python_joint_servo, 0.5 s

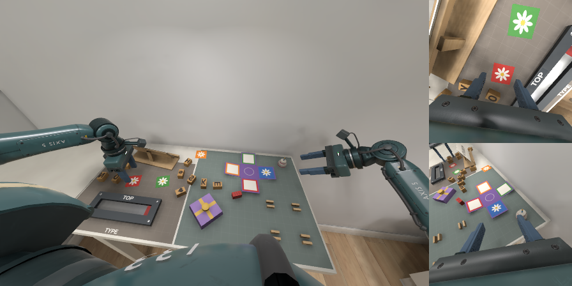R joints 43 37 -30 76 -85 80 -65, 552 -187 923, 13 78 -62, 99 -16 0, 70. L joints 56 89 -73 110 -96 74 -46, 349 455 872, 1 0 -100, -92 -39 -1, 61. Torso joints 397. Base. Camera 110 26 1334, 72 23 -65, 30 -95 0
right.servo_j([0.753, 0.649, -0.529, 1.329, -1.486, 1.393, -1.135])
right.gripper.move(0.070)
left.servo_j([0.969, 1.561, -1.267, 1.912, -1.682, 1.285, -0.804])
left.gripper.move(0.061)
torso.move(0.397)
base.move(0.000, 0.000, 0.000)

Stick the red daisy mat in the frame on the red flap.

left.servo_j([0.926, 1.544, -1.298, 1.879, -1.708, 1.212, -0.807])
